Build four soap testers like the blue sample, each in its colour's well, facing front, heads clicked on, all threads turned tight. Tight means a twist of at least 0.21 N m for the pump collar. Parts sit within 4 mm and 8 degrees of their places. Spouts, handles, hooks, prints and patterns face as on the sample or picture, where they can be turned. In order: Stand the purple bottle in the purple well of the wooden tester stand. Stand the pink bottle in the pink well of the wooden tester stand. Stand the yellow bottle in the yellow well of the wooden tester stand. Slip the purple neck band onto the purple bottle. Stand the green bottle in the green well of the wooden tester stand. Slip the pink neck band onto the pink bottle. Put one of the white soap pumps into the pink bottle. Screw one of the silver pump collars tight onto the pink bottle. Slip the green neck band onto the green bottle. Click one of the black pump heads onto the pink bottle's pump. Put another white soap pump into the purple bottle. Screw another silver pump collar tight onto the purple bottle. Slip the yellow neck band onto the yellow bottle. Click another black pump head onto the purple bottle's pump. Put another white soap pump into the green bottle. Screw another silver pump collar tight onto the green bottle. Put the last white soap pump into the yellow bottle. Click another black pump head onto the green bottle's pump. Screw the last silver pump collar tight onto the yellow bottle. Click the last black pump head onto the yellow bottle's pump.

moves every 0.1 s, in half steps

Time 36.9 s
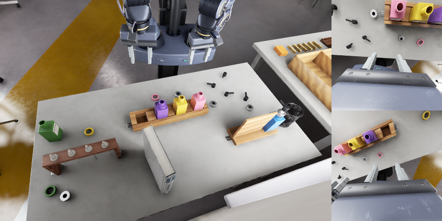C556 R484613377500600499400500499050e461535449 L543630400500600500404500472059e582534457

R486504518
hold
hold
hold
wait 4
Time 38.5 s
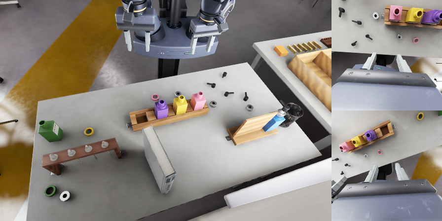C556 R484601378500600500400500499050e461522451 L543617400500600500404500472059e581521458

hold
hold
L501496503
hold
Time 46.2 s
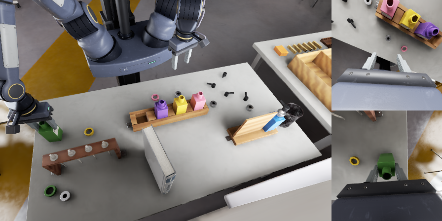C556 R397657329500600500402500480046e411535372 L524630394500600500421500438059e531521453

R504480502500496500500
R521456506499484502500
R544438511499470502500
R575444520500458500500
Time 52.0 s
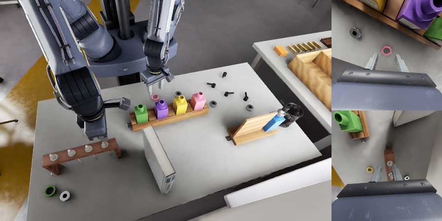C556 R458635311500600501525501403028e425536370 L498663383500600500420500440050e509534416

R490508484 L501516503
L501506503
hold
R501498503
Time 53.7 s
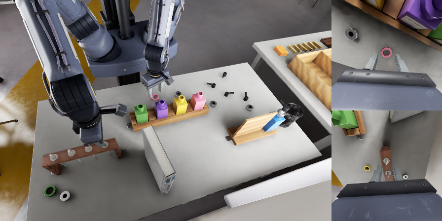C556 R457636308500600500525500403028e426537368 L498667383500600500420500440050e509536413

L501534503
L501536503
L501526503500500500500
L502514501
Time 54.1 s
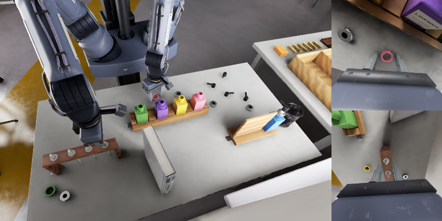C556 R457636308500600500525500403028e426537368 L498674383500600500420500440050e507541408

L500506500
hold
hold
L501498503500500500480
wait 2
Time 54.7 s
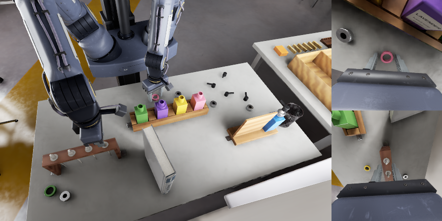C556 R457636308500600500525500403028e426537368 L498674383500600500420500440050e507542407

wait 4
L501498503500500500492
hold
hold
L499500502
L499498502
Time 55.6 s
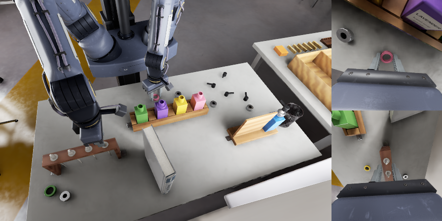C556 R457636308500600500525500403028e426537368 L498674383500600500420500440035e507542407

L499492502
L501478503
L506446501
L515414497
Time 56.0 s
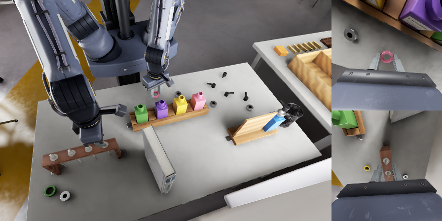C556 R457636308500600500525500403028e426537368 L499669383500600500420500440035e508538411

L532396490
L551396483
L574408473
L592422464
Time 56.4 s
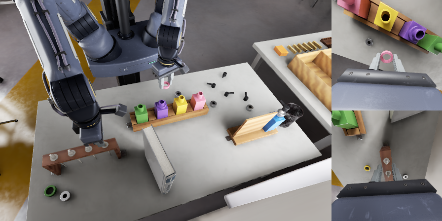C556 R457636308500600500525500403028e426537368 L512645377500600500420500440035e520527427

L603444461
L611456458
L613466459
L611470458
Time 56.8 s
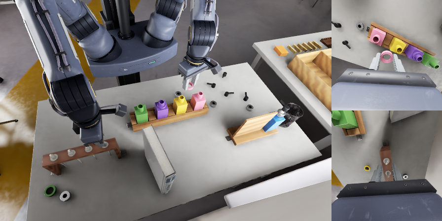C556 R457636308500600500525500403028e426537368 L536636368500600500420500440035e531528430

L590480465
L565490475
L536498487
L518502496
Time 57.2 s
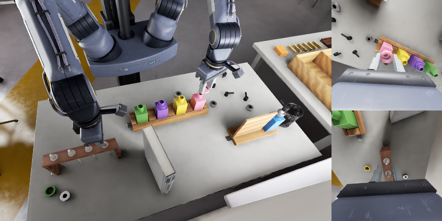C556 R457636308500600500525500403028e425537368 L548634363500600500420500440035e536531427

L507502499
hold
hold
hold
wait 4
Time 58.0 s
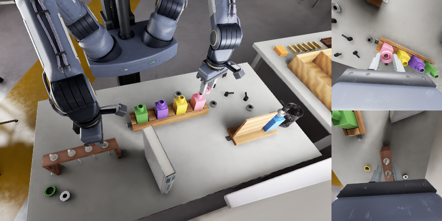C556 R457636308500600500525500403028e426537368 L549634363500600500420500440035e537531427

R501512503 L491506513
R500528504 L485514526
R500536504 L486528522
R501538503 L493538514
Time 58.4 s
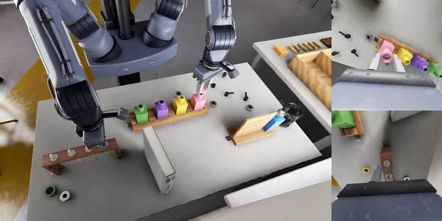C556 R457641309500600500525500403028e426539366 L546638366500600500420500440035e536531428

R499530502 L496534507
R499516502498500499479 L499518502500504500500
R501504503498500499500 L499508502500516500500
L499504502500530500500
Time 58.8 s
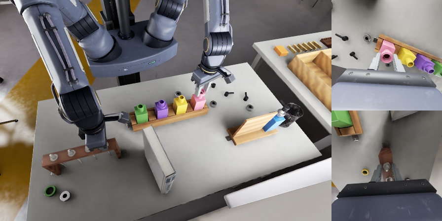C556 R457646309500600500525500403028e427540365 L546643367500600500415500447035e537532425

L499502502500538500500
L501500503500540500500
L499500502500538500500
L501502503500538500500
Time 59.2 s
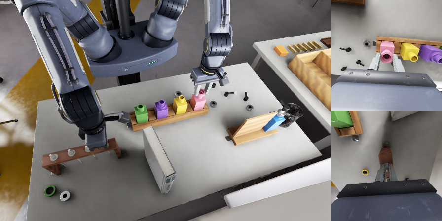C556 R457646309500600500525500403011e427540365 L546644367500600500403500474035e540533426

L499502502500538500500
R499498502 L499502502500538500500
L499502502500538500500
L499502502500536500500
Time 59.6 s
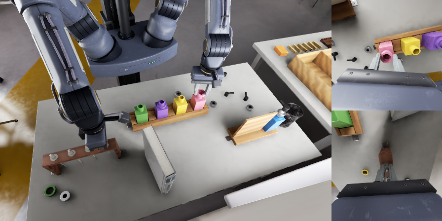C556 R457646309500600500525500403011e427540365 L546644367500600500400500503035e542534426

L499500502498522499500
hold
R499498502 L501498503500500500500
hold
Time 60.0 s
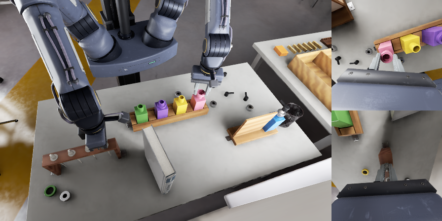C556 R457646309500600500525500403011e427540365 L546644367500600500400500509035e543534426

hold
L499514502
L499526502
L499526502
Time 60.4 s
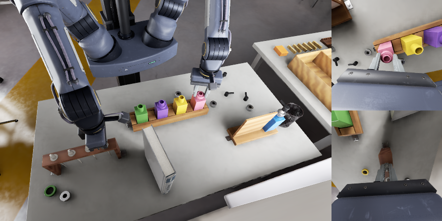C556 R457646308500600500525500403011e427540365 L546648367500600500400500509035e543536424

L499518502500500500510
hold
L501502503
hold
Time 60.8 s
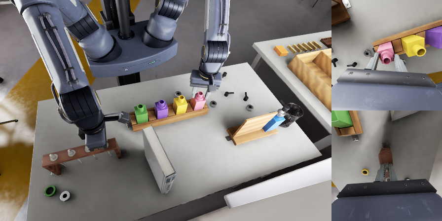C556 R457646309500600500525500403011e427540365 L546650367500600500400500509045e543537423

hold
hold
R499482502e505494507 L499468502
R499460502 L506442501498498499500
R501428503 L540450505500490500500
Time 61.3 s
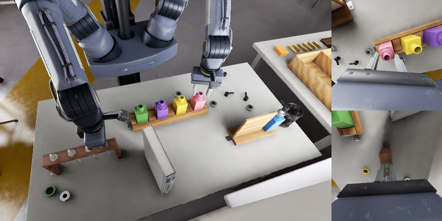C556 R457642308500600500524500403011e427539367 L547644367501600500400501509045e543534427

R501404503 L577474508500482500500
R501390503 L606498507499472502500
R505388507 L622514508500466500500
R533408524 L625524510500462500500
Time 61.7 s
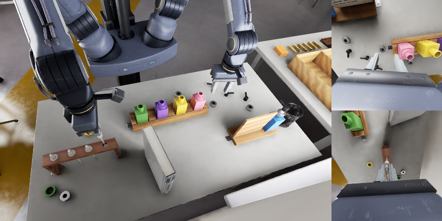C556 R458619309500600499525499403011e423532374 L568642368500600500401500489045e550537428

R564438542 L623526509500460500500
R585464557 L625530510500460500500
R597482565 L623536509498460499500
R602494568 L617546508499460497500
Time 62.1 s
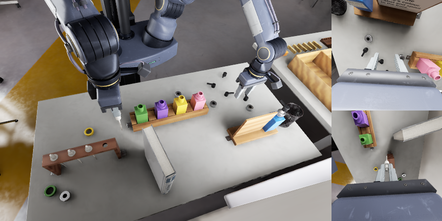C556 R472610318500600500524500403011e428529380 L592648369499600500407499463045e560547424

R601500567 L602556507501466498500
R599502566 L572558505500476500500
R599500566 L541554503498484499500
R599500566e563508514 L515536501499490497500
